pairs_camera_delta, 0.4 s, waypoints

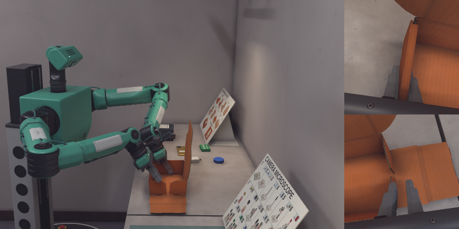R -56 258 1592, 56 80 22, 1 25 -97, 15. L -9 267 1854, 47 85 22, 2 24 -97, 9. Base. Camera 757, 2 -97 -26

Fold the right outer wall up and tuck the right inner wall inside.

R: position x=-59 y=+50 z=-49 rotation rx=+0.2 ry=+1.6 rz=-5.4 grip=-15 | L: position x=+0 y=+0 z=+2 rotation rx=-5.0 ry=-0.1 rz=-0.4 grip=-9 | base forward=+0 left=+0 turn_left=+0.0
